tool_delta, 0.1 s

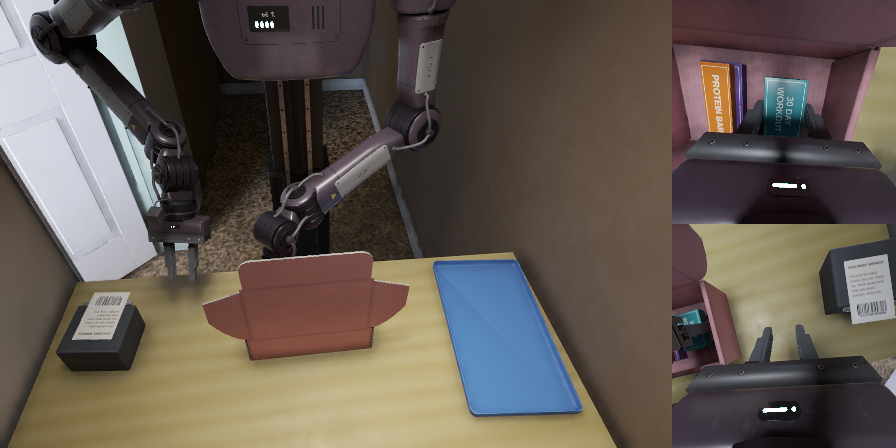R -310 693 575, -2 87 -49, -100 0 5, 33. L -102 780 539, 3 98 -21, -99 0 -12, 56. Base. Camera 824, 1 69 72, 100 -1 0

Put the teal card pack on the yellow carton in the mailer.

R500500500 L499500502500500500515 B500500500
